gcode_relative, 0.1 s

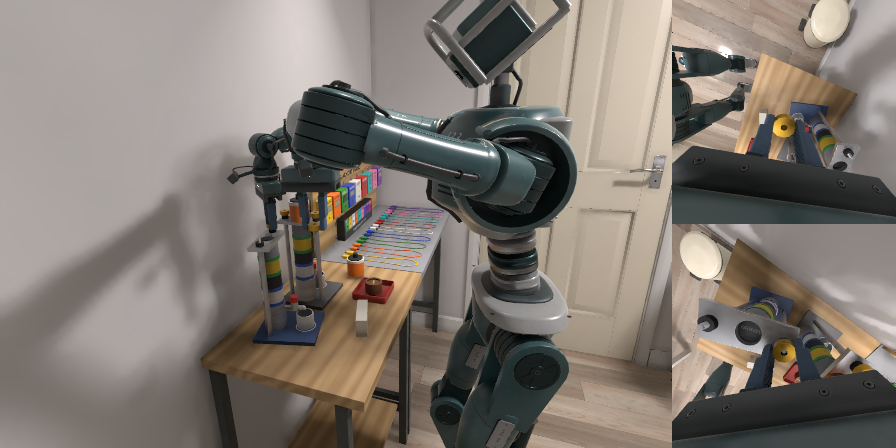R 573 -88 297, 1 0 -100, 55 -84 0, 28. L 400 110 362, -1 0 -100, 100 -7 -1, 27. Base. Camera 209 846 608, 18 -93 -31, -98 -18 -5

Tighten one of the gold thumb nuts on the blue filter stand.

T1 G91 G1 X0.0 Y0.0 Z0.0 A0.0 B0.0 C0.0 S18.0
T2 G91 G1 X0.0 Y0.0 Z0.0 A0.0 B0.0 C0.0 S18.0
